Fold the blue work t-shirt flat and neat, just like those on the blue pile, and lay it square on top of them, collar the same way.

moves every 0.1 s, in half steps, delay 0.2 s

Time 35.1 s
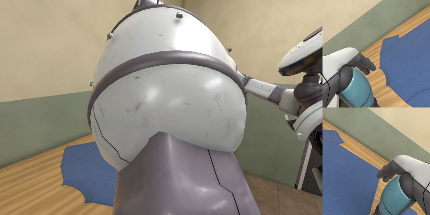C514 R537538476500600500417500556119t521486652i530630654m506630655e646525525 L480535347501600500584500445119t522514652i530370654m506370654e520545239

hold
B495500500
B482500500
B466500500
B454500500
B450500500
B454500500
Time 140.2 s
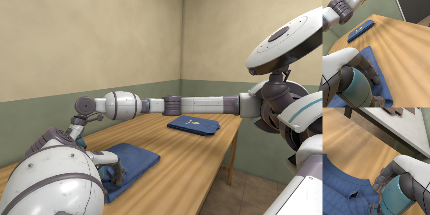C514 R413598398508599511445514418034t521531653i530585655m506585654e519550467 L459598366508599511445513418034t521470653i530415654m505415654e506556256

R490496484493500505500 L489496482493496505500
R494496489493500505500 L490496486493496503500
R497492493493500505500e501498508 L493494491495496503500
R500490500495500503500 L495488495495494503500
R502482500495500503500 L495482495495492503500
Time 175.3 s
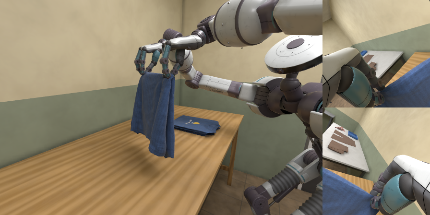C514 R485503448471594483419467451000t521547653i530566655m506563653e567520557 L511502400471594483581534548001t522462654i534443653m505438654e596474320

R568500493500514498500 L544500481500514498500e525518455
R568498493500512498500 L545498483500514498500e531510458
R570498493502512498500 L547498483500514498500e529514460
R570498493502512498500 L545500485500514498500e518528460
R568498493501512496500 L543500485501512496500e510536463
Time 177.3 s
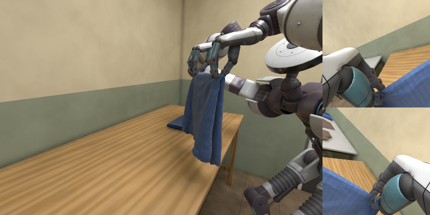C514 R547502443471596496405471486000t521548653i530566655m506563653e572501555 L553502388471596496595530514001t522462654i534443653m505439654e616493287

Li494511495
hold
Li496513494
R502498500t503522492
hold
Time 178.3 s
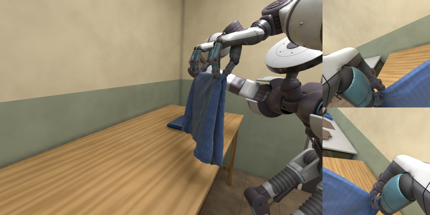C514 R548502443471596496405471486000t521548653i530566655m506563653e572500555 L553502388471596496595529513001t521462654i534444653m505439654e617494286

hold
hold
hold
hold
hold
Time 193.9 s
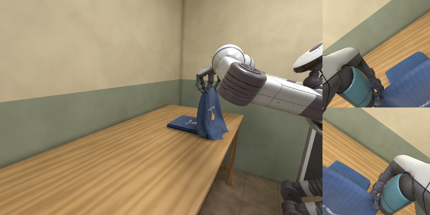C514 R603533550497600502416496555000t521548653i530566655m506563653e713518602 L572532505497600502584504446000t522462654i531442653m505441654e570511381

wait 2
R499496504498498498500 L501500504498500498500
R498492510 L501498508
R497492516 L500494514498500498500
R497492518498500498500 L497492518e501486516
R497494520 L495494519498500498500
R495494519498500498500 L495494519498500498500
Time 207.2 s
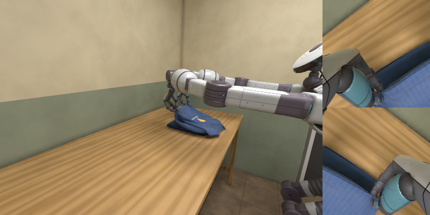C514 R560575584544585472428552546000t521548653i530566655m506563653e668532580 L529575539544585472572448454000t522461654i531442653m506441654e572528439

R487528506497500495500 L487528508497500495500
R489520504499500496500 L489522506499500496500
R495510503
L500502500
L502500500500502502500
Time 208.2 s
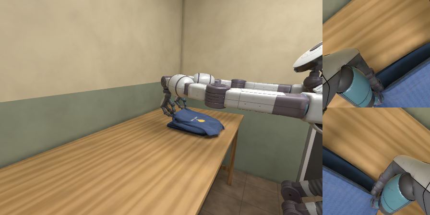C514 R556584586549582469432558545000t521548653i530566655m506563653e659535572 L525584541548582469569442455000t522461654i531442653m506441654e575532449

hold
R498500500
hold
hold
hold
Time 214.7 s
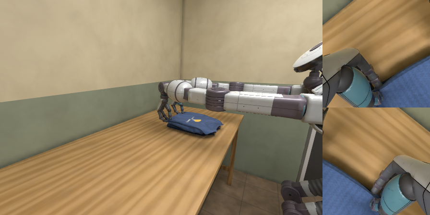C514 R548595589544585472429553546019t521539653i530577655m506579654e653540566 L517595544544585472571448454016t521462653i530426655m506426654e578538455

R498496502505500507500t500499500 L498494500505500507500t500501500e486490473
R495496503505500507500 L497494504507500507500
R495494503505500509500 L494496501507500509500i500501500
R493494503506500511500 L491496505508500511500
R491496507508500513500e526498524 L491496507508500513500
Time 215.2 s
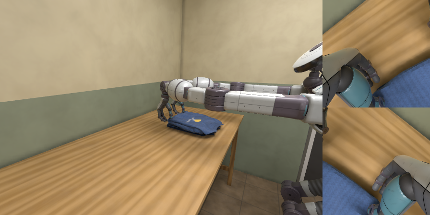C514 R547594590539588475426547548035t521530653i530586655m506586655e657540570 L516594545539589475575454452036t521470653i530414654m506414654e575536449

R491496507510500516500e526496528 L491494507510500514500
R491494507510500516500 L491494507510500514500
R491492507510500516500 L491490505510498514500
R491486507508500515500 L493488505510500516500
R495482507508500515500 L489482502510500516500
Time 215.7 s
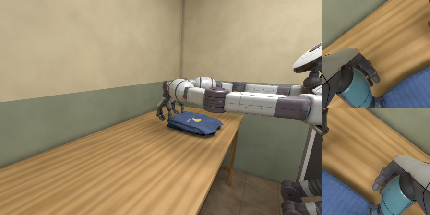C514 R544593592527595483420532551035t521530653i530585655m506586655e664540577 L513592547527595483580468449035t521470653i530414654m506414654e572536441

R495476507510500516500 L491478503512500514500
R497472506510500514500 L494472501510500514500
R501470504508500513500 L496470497508500513500e493482467
R508466503506500511500 L499466492508500511500e492478464
R515460504506500511500 L504460485507500509500
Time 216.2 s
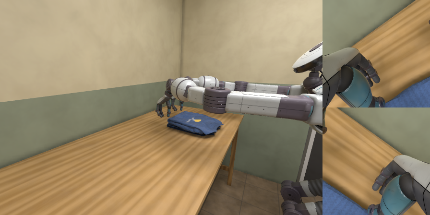C514 R542587594514599492417516553035t521530653i530585655m506586655e671539582 L510587548513599491583485447035t521470653i530414654m506414654e569534433

R522452500505500509500 L507452479507500507500
R531448497503500507500e537476524 L512448474505500507500
R542450488501500504500e544474527 L524450461
R555452482e548478528 L536452449500502500500
R562456479500502500500e552482529 L543456444
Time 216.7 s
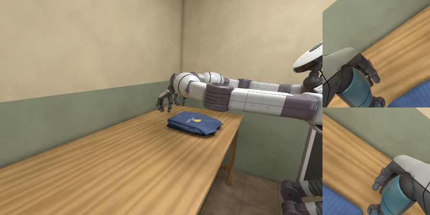C514 R548574594505600497416506554035t521530653i530585655m506586655e680535589 L512574543504600497584495446035t521470653i530414654m506414654e567529422

R562456477e549480524 L543454444e494478434
R563462476e545484521 L543462444e500480437
R560458477498500498500e547482520 L541456446500502498500e503478440
R563464476e542486517 L545464444e501484443
R563466476498502498500e546488517 L545468446e501484445
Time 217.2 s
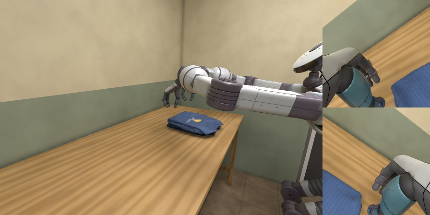C514 R564562588504600498416504555035t521530653i530585655m506586655e694530596 L524562528504600498584496445035t521470653i530414654m506414654e566523404

R561468475e544488515 L545470446
R561472473e541486513 L545474446
R561474471e544488513 L545474448
R563480472e544494513 L547480449
R561480473e543492511 L547480449
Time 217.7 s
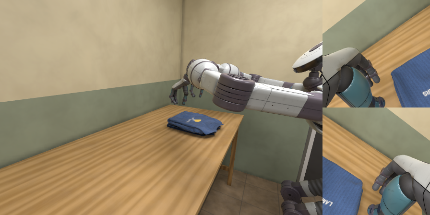C514 R581554581504600497417505556035t521530653i530585655m506586655e707526601 L536554514504600498583496445035t521470653i530414654m506414654e567518388

R559478473499500496500e537488508 L547478449
R561478471497500495500e539490508 L549478449496500497500
R562484469e539496508 L549484449495500495500
R561482471497500495500e534490505 L546484451
R561484471e536488506 L546484451497500495500
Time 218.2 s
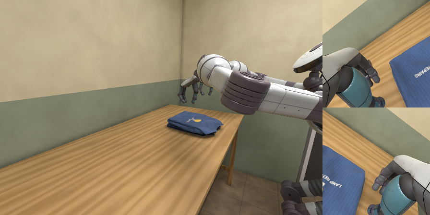C514 R599548573505600497417506556035t521530653i530585655m506586655e719524604 L550548499504600497583495445035t521470653i530414654m506414654e570517375

R562486469497500495500 L549486449497500493500
R562484469497500493500 L548484451497500493500
R562488467495500493500 L548488451495500495500
R560490469495500493500 L550490453495500495500
R560494469e532492501 L550492453497500493500e514498466
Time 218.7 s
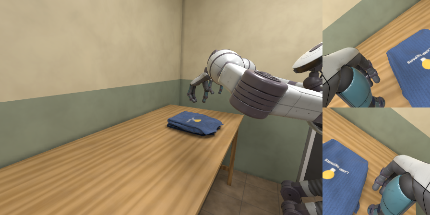C514 R616544565508600495417510556035t521530653i530585655m506586655e729522606 L563544486508600495583491445035t521470653i530414654m506414654e573516363

R557496471497500493500e532490501 L548496455497502493500e515494468
R536496479 L529498470
L509500491498500498500
R498502502
hold
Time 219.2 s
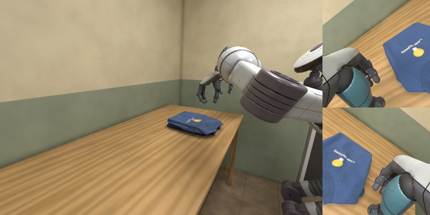C514 R629543558511599493418514555035t521530653i530585655m506586655e737521606 L574543475511599493582487445035t521470653i530414654m506414654e577516354

hold
hold
R502498498 L500498498
R502498498 L500498498
hold
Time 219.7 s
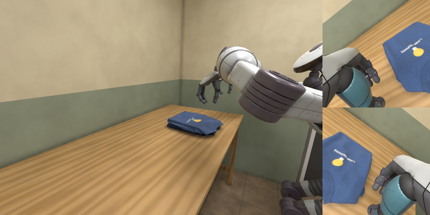C514 R629543558512599492418515555035t521530653i530585655m506586655e737521606 L574543476512599493582486445035t521470653i530414654m506414654e576516354

hold
hold
B491500501
B475500502
B461500503
B455500504
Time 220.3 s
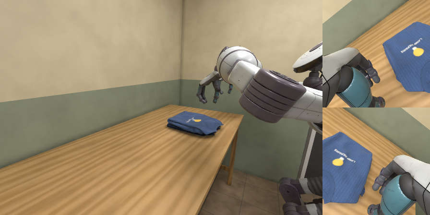C514 R629543558513599492418515555035t521530653i530585655m506586655e738521605 L574543475512599492582486445035t521470653i530414654m506414654e578516353

B459500503
R498502502 B473500502
hold
hold
hold
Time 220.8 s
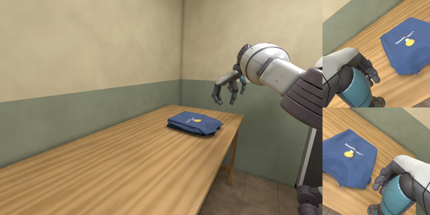C514 R647541543512599493417514554035t521530653i530585655m506586655e753521594 L593541460511599493583487446035t521470653i530414654m506414654e595516340

hold
hold
hold
hold
hold
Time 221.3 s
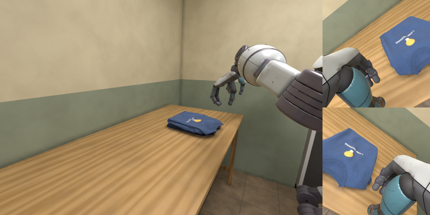C514 R645543545512599492417515554035t521530653i530585655m506586655e752521594 L591543462512599493583486446035t521470653i530414654m506414654e595516341

hold
hold
R502506500502500502500 L502506502502502502500
R500514502505498507500 L501514506503502507500
R497522504505498509500 L501520508505502509500
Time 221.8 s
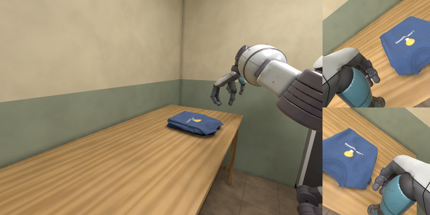C514 R645543545512599492417515554035t521530653i530585655m506586655e752521594 L591543462512599493583486446035t521470653i530414654m506414654e595516340

R497524504505498509500 L503522509507502509500
R499526504506498511500 L502526511509504509500
R499526504508498513500 L502528511508504511500
R499530504508498513500 L502530512508504511500
R497536506510498516500 L502534514510506514500
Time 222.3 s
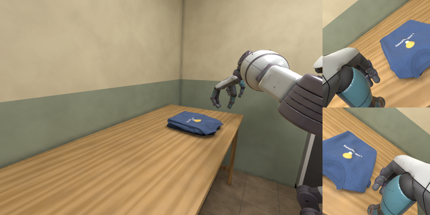C514 R644548546505600497416505553035t521530653i530585655m506586655e756525595 L591548464504600498582495443035t521470653i530414654m506414654e595519339

R495538507509498518500 L500536514512506514500
R497540508509498518500e532522501 L502538514512506514500e503518484
R497540508509496518500 L502538514514506516500
R497542506511496518500 L502540514514506516500
R495544507511496520500 L499544516514506516500
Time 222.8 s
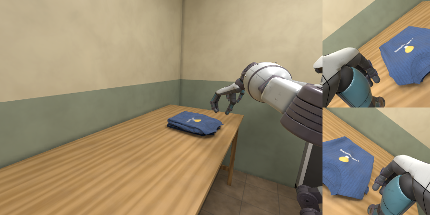C514 R643558548490599506415488551035t521530653i530585655m506586655e764531596 L590557468491599507579511440035t521470653i530414654m506414654e595524336

R493546507511496520500 L497546516514506516500
R493546507511496520500 L498546514516506517500
R493546505511496520500 L500544514516506517500
R493546505509496520500e529528496 L500544514516506517500e504532485
R493546507509496520500e527526496 L498546514516506517500e506532487
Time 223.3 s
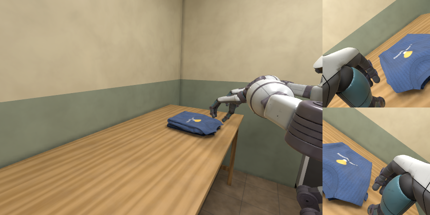C514 R640569550472595516417468546035t521530653i530585655m506586655e772540596 L589569473476595520572531438035t521470653i530414654m506414654e596533333

R493544507509496520500 L496544514516508515500e508538487
R493544505509496520500 L496544514516508515500e508538489
R491542505509496520500 L496544514516506515500
R491538507509496518500 L496540512514506512500
R495526505 L497524506509504507500
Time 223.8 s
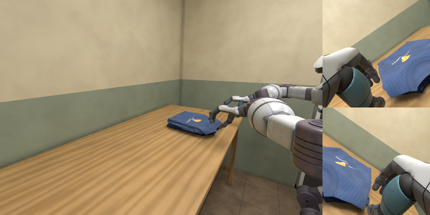C514 R637581552455586523423449539035t521530653i530585655m506586655e779548594 L588581478464587534562550440035t521470653i530414654m506414654e598542330

hold
R502500500500500502500
L500500500
R500500500
hold
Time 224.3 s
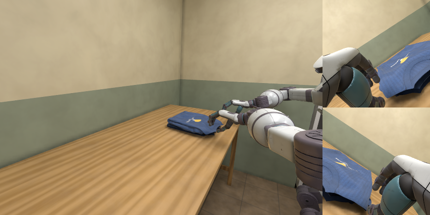C514 R636586553447581526427442535035t521530653i530585655m506586655e781552594 L587586479459582541557558442035t521470653i530414654m506414654e599547329

hold
L500500500
R500500502 L500502502
hold
hold
hold
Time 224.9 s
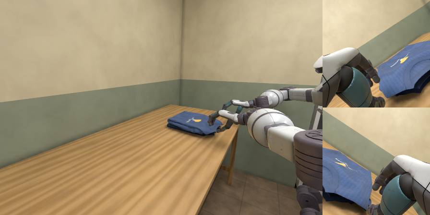C514 R636586553447581525427441535035t521530653i530585655m506586655e781552594 L587586480459582541557558442035t521470653i530414654m506414654e598547329

R496516501503498505500 L497514504507500505500
R491530505506498511500 L494528509513502510500
R489536504508496515500 L494534511512504512500
R491532505506496515500 L494532509510504512500e502524498
R493528505506498513500 L497530508511504510500e502520500
